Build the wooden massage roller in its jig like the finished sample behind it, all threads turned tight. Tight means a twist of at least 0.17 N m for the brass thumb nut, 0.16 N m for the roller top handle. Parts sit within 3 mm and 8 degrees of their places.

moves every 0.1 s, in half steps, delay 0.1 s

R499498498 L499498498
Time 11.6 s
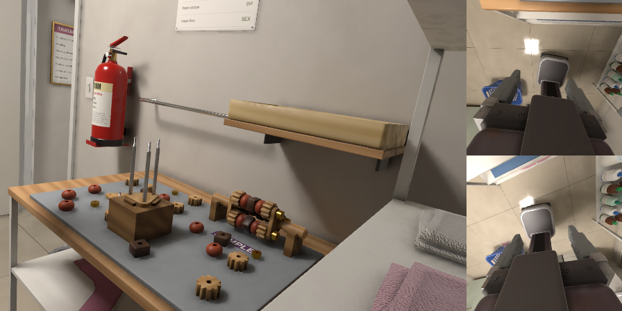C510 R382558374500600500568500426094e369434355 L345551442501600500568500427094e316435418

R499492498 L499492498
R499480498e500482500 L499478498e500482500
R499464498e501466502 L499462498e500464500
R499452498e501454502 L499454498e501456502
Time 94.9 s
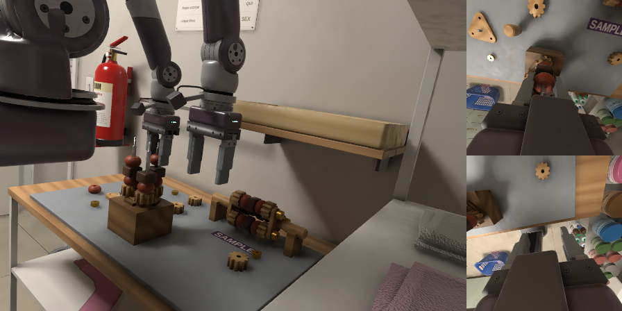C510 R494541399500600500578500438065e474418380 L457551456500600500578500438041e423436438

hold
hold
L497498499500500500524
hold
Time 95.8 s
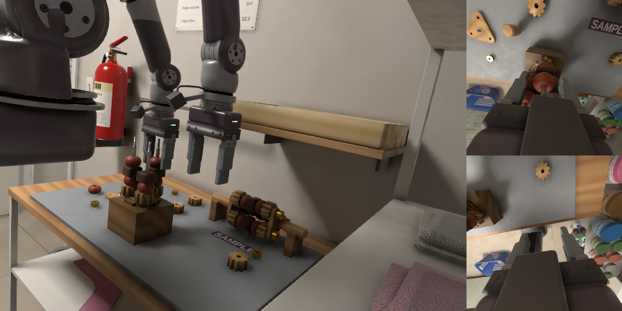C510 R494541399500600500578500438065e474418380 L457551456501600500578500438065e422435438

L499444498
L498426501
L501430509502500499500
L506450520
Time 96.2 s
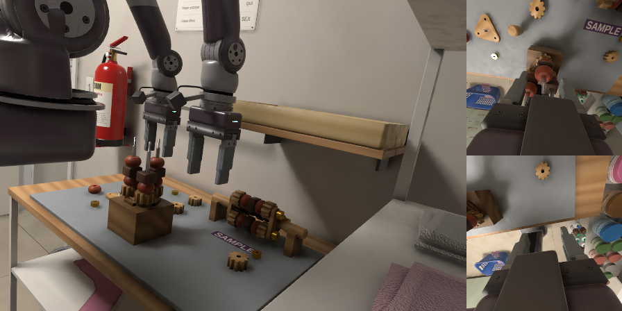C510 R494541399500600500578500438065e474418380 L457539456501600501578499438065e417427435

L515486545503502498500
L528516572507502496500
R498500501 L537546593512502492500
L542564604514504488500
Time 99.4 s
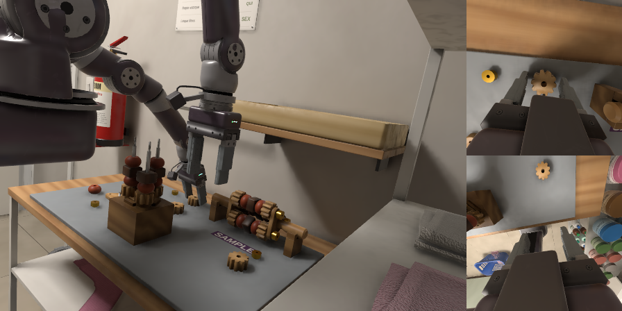C510 R493541399500600500578500438065e474418380 L482593514524594526573500432065e427498462

hold
L497498499
hold
L496498498500500500478
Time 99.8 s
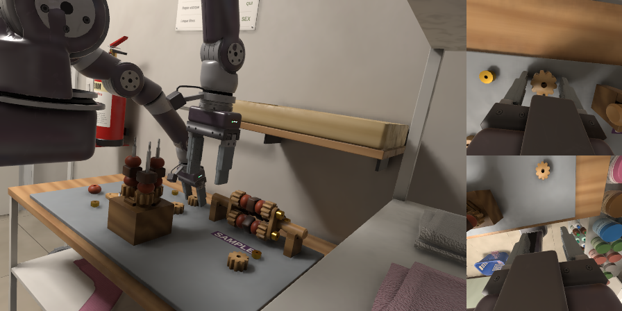C510 R493541399500600500578500438065e474418380 L482594515524594526573500432065e426499462

hold
hold
hold
L499496498
L499484498500500500496
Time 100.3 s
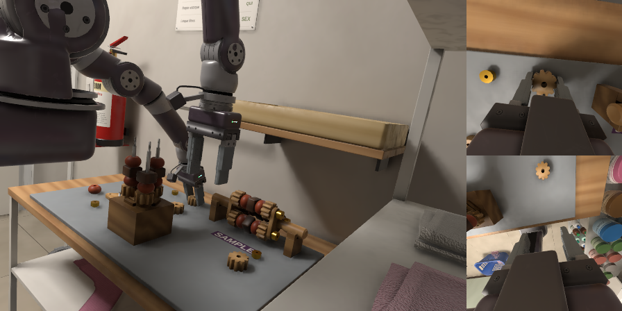C510 R493541399500600500578500438065e474418380 L482594514524594526573500432046e426498462

L499466498500502500500
L497436495500510500500
L492410488500520500500
L485392474499532498500
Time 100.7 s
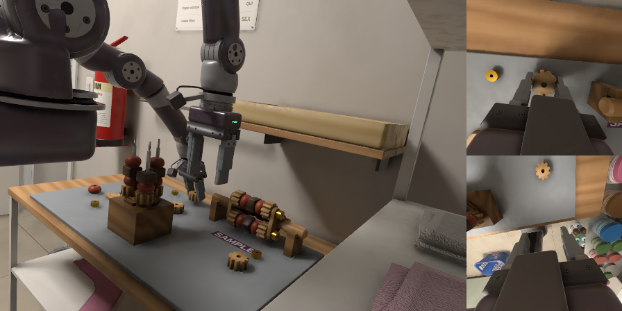C510 R494541399500600500578500438065e474418380 L482585514525593525570500429046e427484463

L478386459498540501500
L472388447498548501500
R498498501 L468396437498552501500
R494496513500498500500 L464404430498556501500
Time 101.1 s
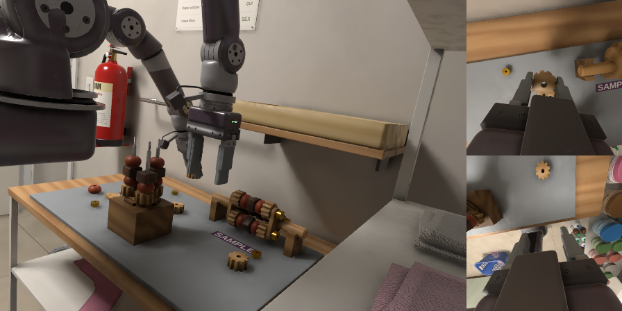C510 R493541399500600500578500438065e474418381 L477563505532593517546501411046e422458461

R491494530502494499500 L461410425498558501500
R482494560503484498500 L457416420498558501500
R473494587505476497500 L455420417498558501500
R469494609507466496500 L452426412497560502500
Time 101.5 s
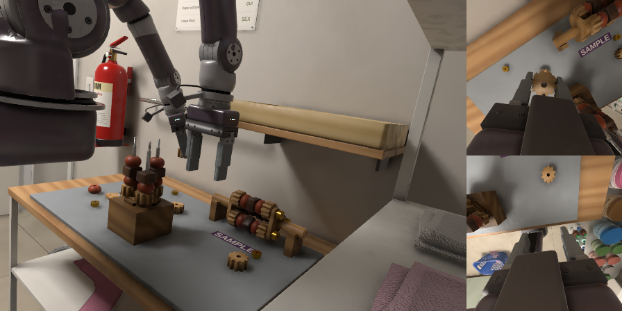C510 R491540408500600501583500444065e471419386 L469545490535593505508502400046e412439453

R466496620511460495500 L448430410497560502500
R465500626512454497500 L447434405498558501500
R464504624514450496500 L446436404497554499500
R464510624515446497500 L444442400498550501500
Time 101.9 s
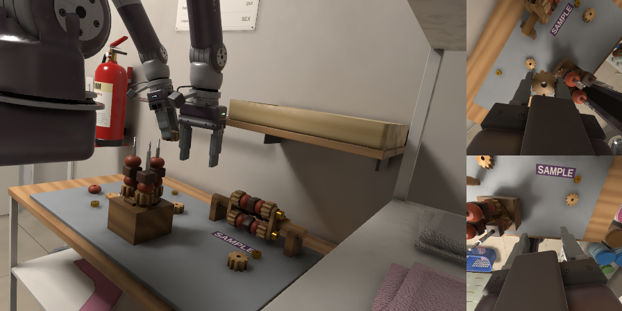C510 R484540433502600507595500470065e466423397 L459531472534594491467502405046e403426442

R465516621516444499500 L444448403497544502500
R465522618516444502500 L450462413497534502500
R464528617516444502500 L460476428498526501500
R465538614516446502500 L473490451498518501500
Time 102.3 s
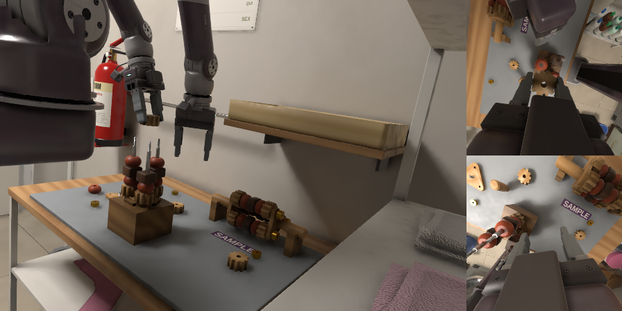C510 R477544458498599517600501509065e464433409 L448522454529594482443502418046e394418432

R467548610515446505500 L483502470498510501500
R468562605515448505500 L493504486
R471576594515450505500
R474590577513454506500
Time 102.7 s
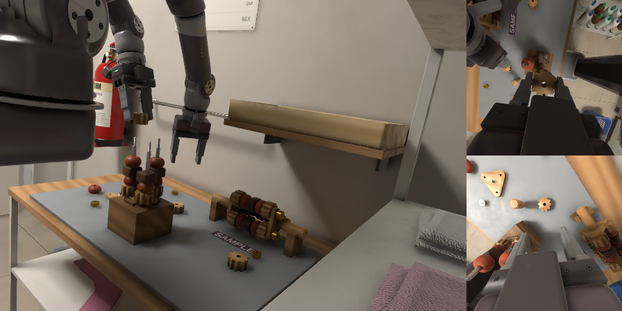C510 R470556480488597522589501545065e464452421 L445522449528594479438501422046e393417430

R479598559512460507500
R486594538509468506500
R492582520508476504500
R497556507507486503500
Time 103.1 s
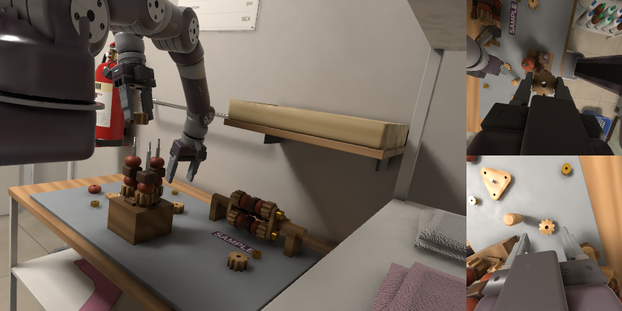C510 R466576491477595522574502567065e465476427 L445522449528594479438501422046e393417430

R500534500506494501500
R502516499
hold
hold
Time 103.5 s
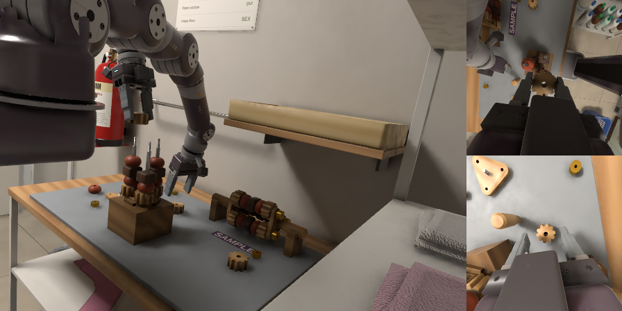C510 R466582491475594524571501571065e466481427 L445522448528594479438501422046e393417430

hold
R499498498500498500500
hold
L499498496
hold
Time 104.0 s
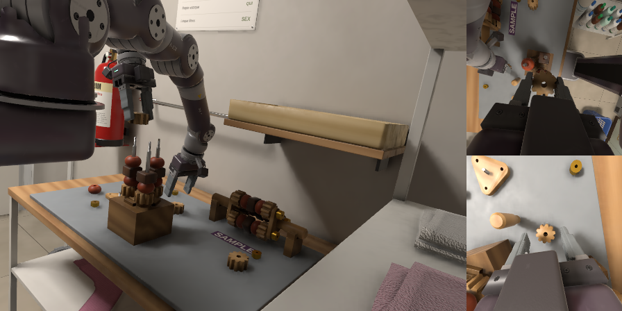C510 R466583491475594524570501571065e466482427 L445522448528594479438501422046e393417430

hold
L501498497
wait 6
R499508498 L496506501
R499520498 L491514504500502500500
R498532497 L491530504
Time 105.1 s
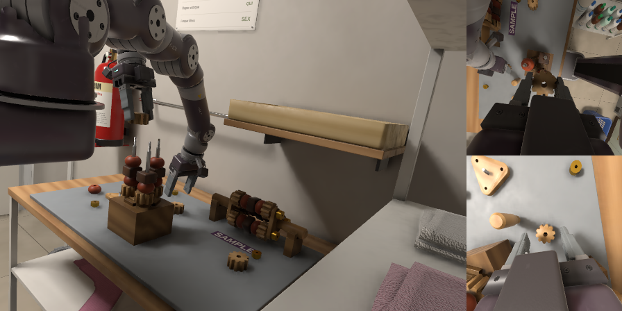C510 R465584491475594524570501571065e466484427 L445523449528594479438501422046e393418431

R499540498 L492542503
R501542497 L496548501
R501538497 L497546499e521522522
R501530497 L499538498e523518521
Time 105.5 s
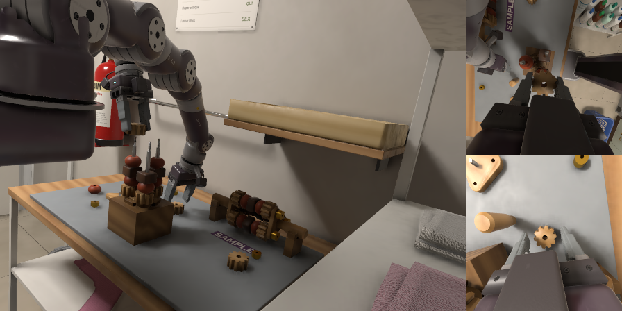C510 R465592491475594523570501571065e466493427 L444532450527594479437501422046e397423435

R499520498 L499528498e517514515
R498510497 L498520497e511512510
L498514497e507510507
L499508496e505506504
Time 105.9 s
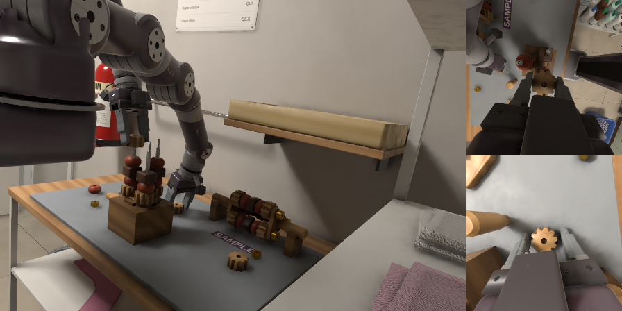C510 R465596491475594524570501571065e465496426 L444537450528594479437501422046e399425437

R501498497 Le505506504
hold
hold
hold
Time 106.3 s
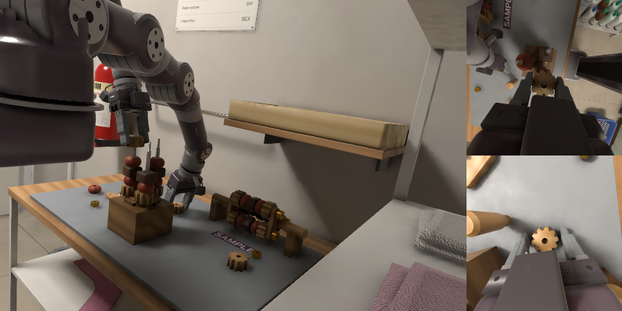C510 R465596491475594524570501571065e466496426 L444538450528594479437501422046e399425438

hold
R501498497
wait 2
L499496496
L499488496
R501496497 L502486496
R499496496 L504490495
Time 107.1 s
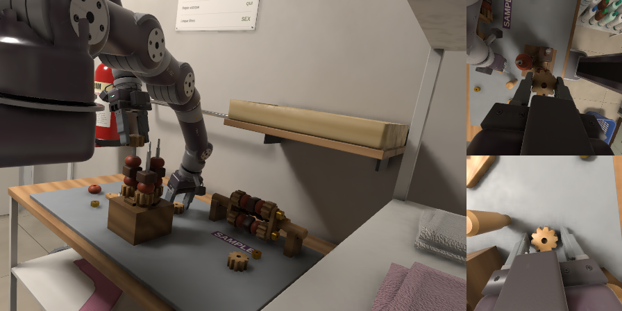C510 R466596491475594524570501571065e466496426 L444536450527594479437501422046e399424437

hold
L501500497
L499504498
L499508498
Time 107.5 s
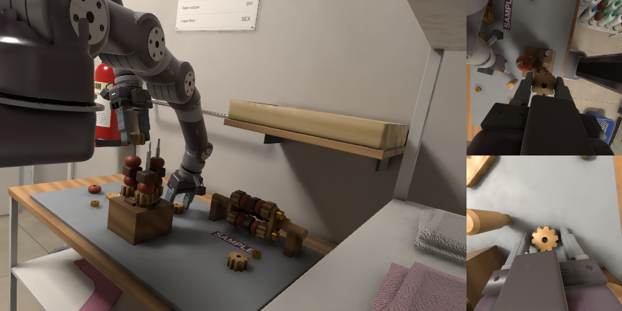C510 R466596491475594524570501571065e466496426 L444536449527594479437501422046e399424437

L501510497
L501508497
hold
L498504497
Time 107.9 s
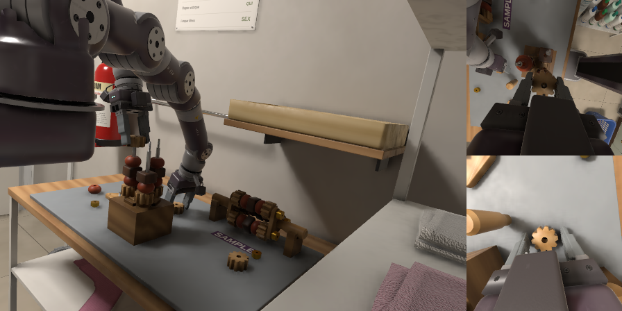C510 R465596491475594524570501571065e466496426 L444537449528594479437501422046e400425437

hold
hold
L498496497
L498488497
L499486498
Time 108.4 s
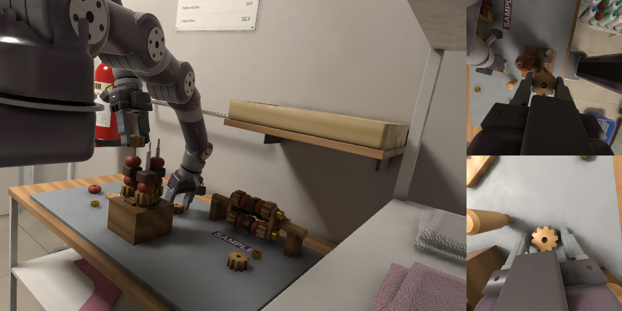C510 R466596491475594524570501571065e466496426 L444537449528594479437501422046e399425437

hold
hold
L499500498
L499504498
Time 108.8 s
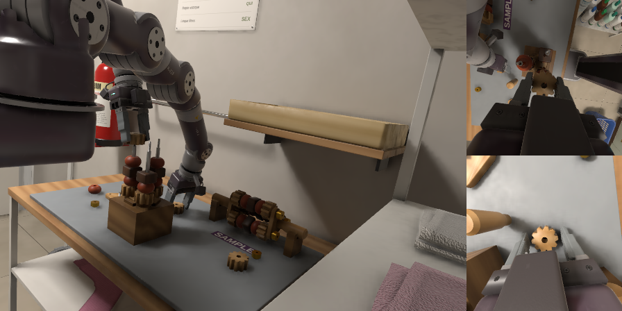C510 R466596491475594524570501571065e466496426 L444536449527594479437501422046e399424437

L499508498
L499510498
L499508498
L499504496
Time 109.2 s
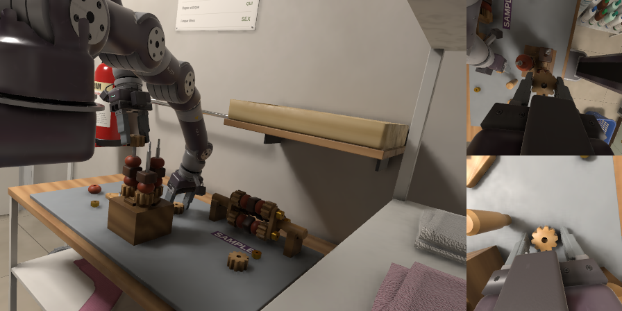C510 R466596491475594524570501571065e466496426 L444538450527594479437501422046e400425437

hold
hold
hold
L499510498
L499522498
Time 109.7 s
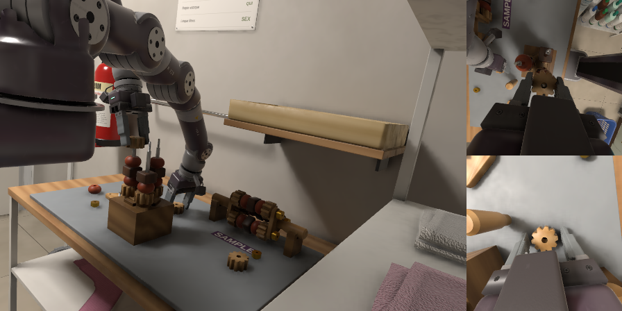C510 R466596491475594524570501571065e466496426 L444538450527594479437501422046e400426438

L499526498
L499520498
hold
L501502497
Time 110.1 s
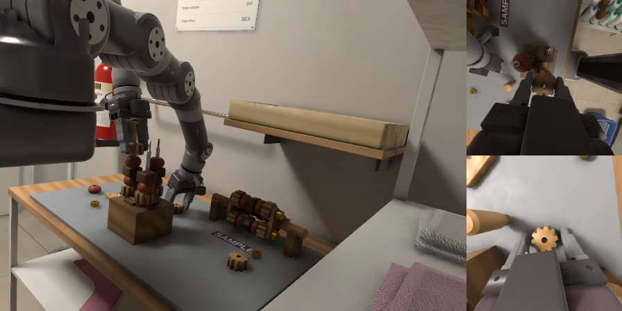C510 R466596491475594524570501571065e466496426 L444543450527594479437501422046e402429439

hold
hold
R499498498500502500478 L499498498500500500514
hold
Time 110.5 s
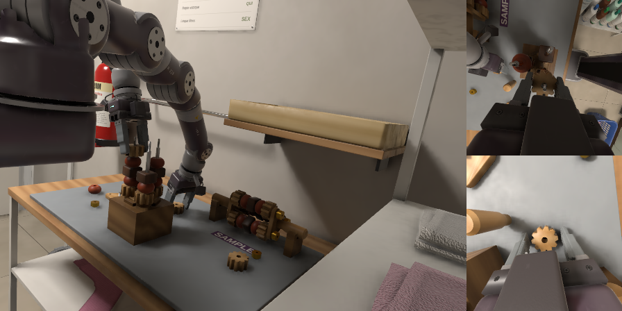C510 R466596491475594524571501571046e466496426 L444544450527594479437501422046e402429439

hold
hold
R501498497500500500496
hold
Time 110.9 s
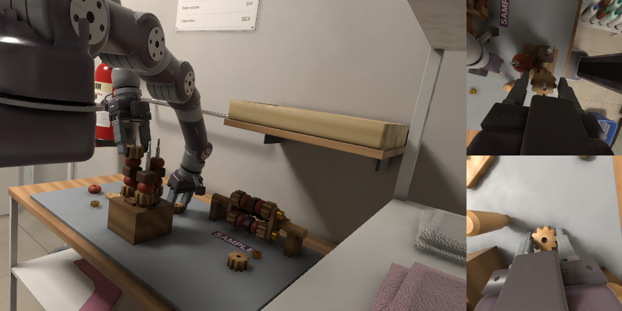C510 R466596491475594524571501571046e466496426 L444543450527594479437501422060e402429439

R501496497 L499496498
R499482498 L501484497
R498464497 L499470498
R498432494 L497458499502500503500
R495402489 L490456507506500506500
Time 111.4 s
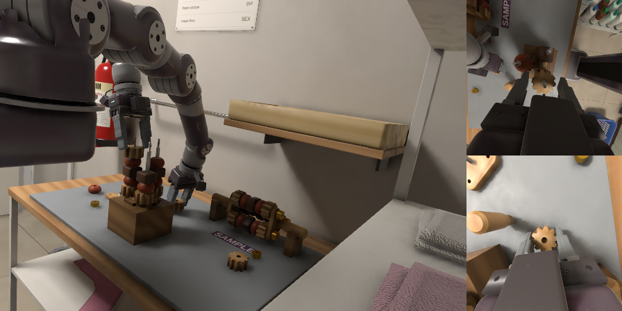C510 R466589491476594524571500571046e466487427 L444538450527594479438501422060e400426437

R492378481500506500500 L476472525510500512500
R490370473500516500500 L457494547515500519500
R490378466498536501500 L436522571519502526500
R490388463498556501500 L425544585523502528500
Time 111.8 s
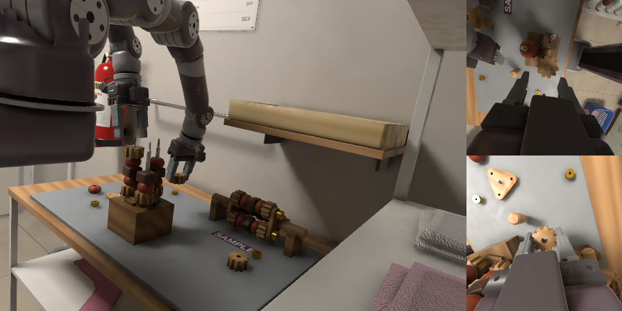C510 R464564486479594528580499561046e464459423 L436536459515598489437501422060e399423439

R489398462498570501500 L419562592521502525500
R490408459498576501500 L421566590518504520500
R489418457498574501500 L425568583510504512500
R489426457498570501500 L434564574506504506500
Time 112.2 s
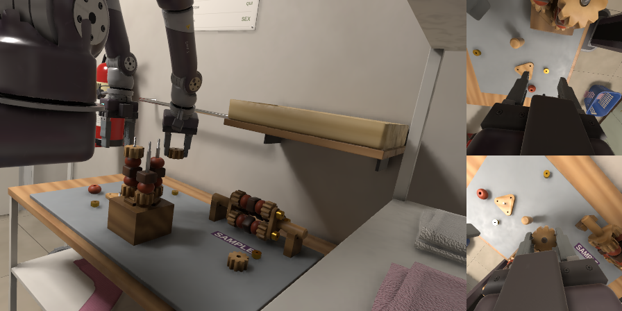C510 R462545479495594535599500513046e456437413 L420550478502600499435500424060e399431452

R490434456498568501500 L438562569
R492440455498568501500 L441564567503504501500
R491442453500566500500 L444564563503504501500
R490442452500574500500e465458461 L441570567503504501500
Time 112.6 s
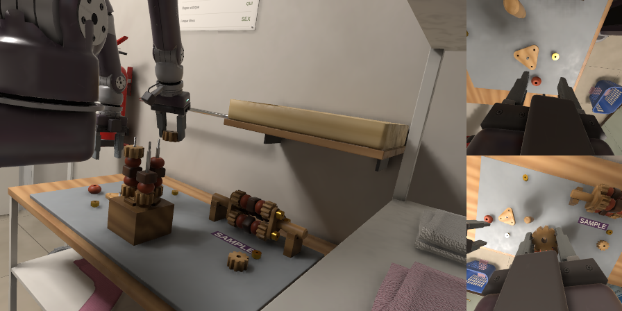C510 R460532470511594533594501467046e449425404 L408563493501600500433500426060e394443465

R488444446500580500500e466460463 L438576569503504501500
R489456447499576498500 L444574561503504501500
R491470453497562499500 L457564547503504501500
R494488466498544501500 L474546529
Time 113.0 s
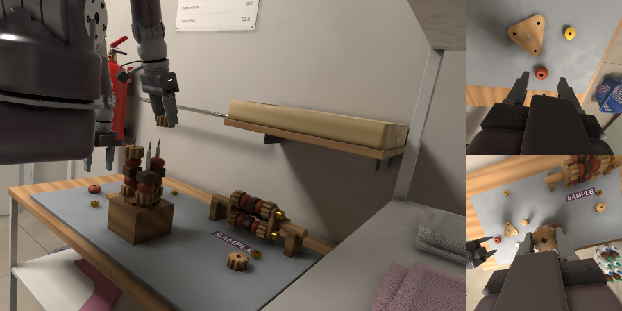C510 R458523460526594523566500425046e443418397 L397578506501600500431500428060e388458477

R497500478500528500500 L485530514503502501500
R502504489500516500500 L496514505
L498504501
hold
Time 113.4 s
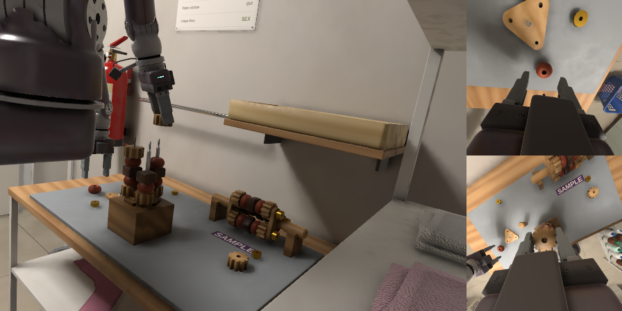C510 R458523458528594519555500416046e442419397 L395582508501600501430501428060e387462478

R498498497
hold
hold
hold
hold
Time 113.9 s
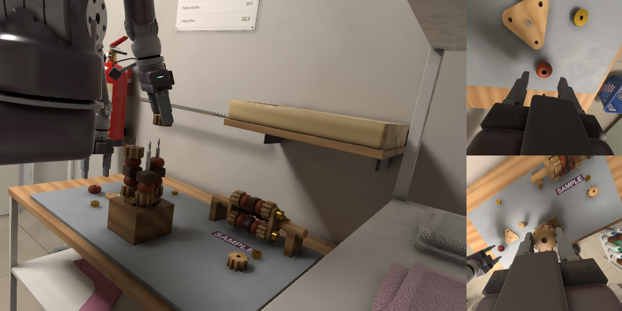C510 R457523458528594519555500416046e442419397 L395582508501600501430501428060e387462478

hold
R498506497 L502508496
R496516493 L502518496
R496532493 L502532499
R496544493 L502540499
R498548497 L501542497
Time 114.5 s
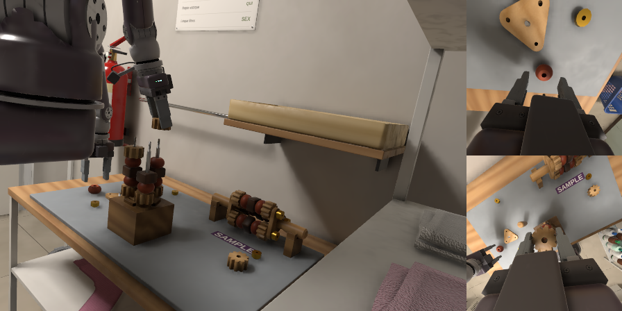C510 R456528457528594519555500416046e442422401 L395587508501600500430501428060e387468480

R499544496 L501536497501500502500
R499536496 L499528498
R499528496 L501518497
R501520497 L501508497
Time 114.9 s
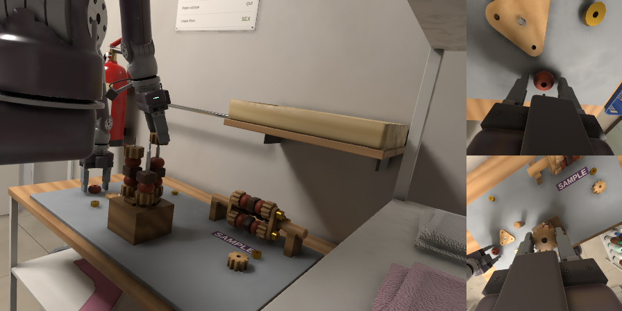C510 R456537457528594519555500416046e441426405 L395595508500600501431500428060e388474481

R501512497
R501506497
hold
hold
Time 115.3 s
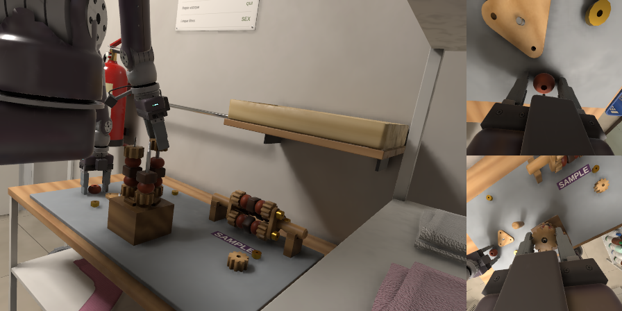C510 R456540457528594519555500416046e441428406 L395596508500600501430500428060e388475481

hold
R501510497
R499520496
R499524496
R501520497
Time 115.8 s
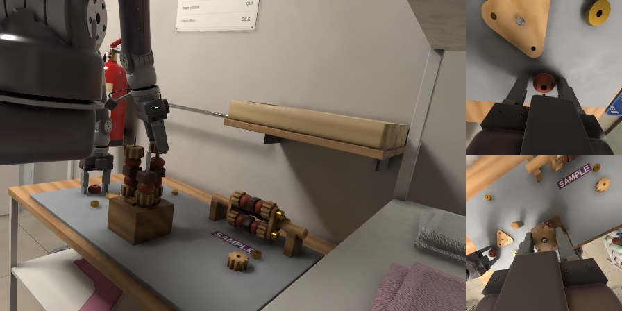C510 R456543457528594519555500416046e441430407 L395596508500600501430500428060e388475481

R501512497
hold
hold
hold
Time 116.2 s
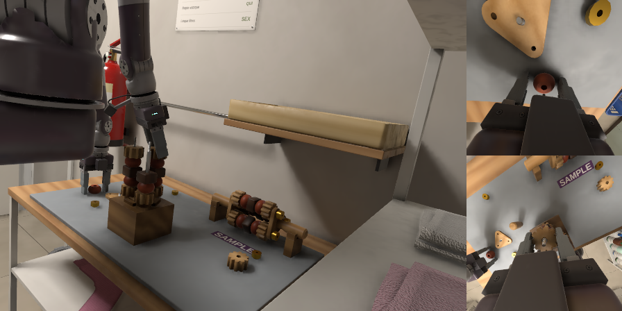C510 R456545457528594519555500416046e441431408 L395596508500600501430500428060e388475481

R501498497500498500519 L499498498500500500477
hold
R501498497500500500500
hold
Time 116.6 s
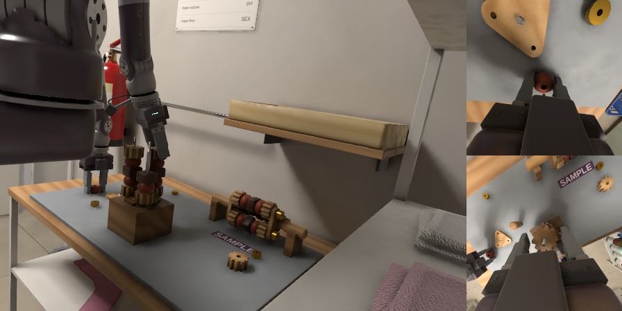C510 R456545457528594519555500416065e441431408 L395596508500600501431500428040e388475481

R499492496 L501490497
R499478496 L501474497
R501460494499500503500 L504448495500502500500
R501446494498500504500 L508416490500504500500
R513442487492498510500 L518392476500508500500
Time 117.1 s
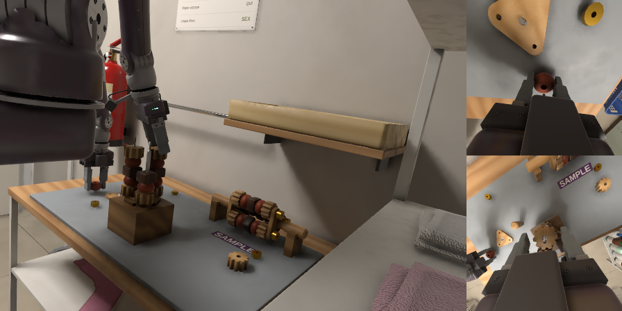C510 R456540457527594518555500416065e442426405 L396589508500600501430500429040e388465479

R528442474488496518500 L531378463500510500500
R554460458484494523500 L544378447500512500500
R579486446483492525500 L554384436497514499500
R595514437482488524500 L563394428497516499500
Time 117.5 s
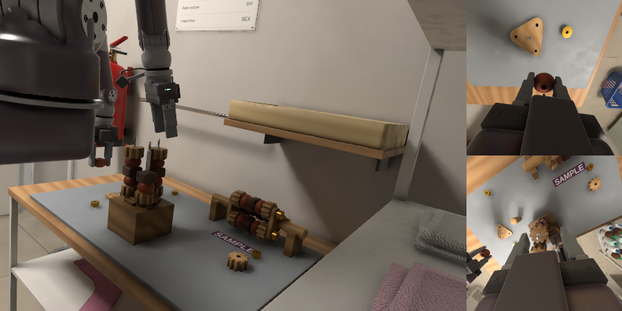C510 R464530451514598510558500418065e452420399 L403564500500600502425501434040e392443467

R599534435483486521500 L570404421497516499500
R599552435487484513500 L574410416498516501500
R598562438493484507500 L575418410498518501500
R594570443497482502500 L577426406497518499500
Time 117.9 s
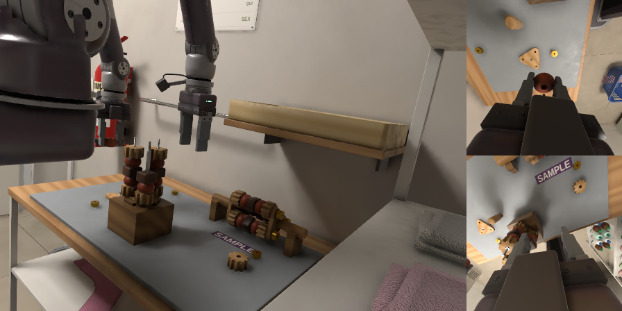C510 R485538439500600501565501424065e469425399 L417545483500600502418501443040e397427450

R591578445499478498500 L582430403497516499500
R586584448501476497500 L585436403497516499500
R582592453501474497500 L586442401497516499500
R572598460498474497500 L586450401497514499500
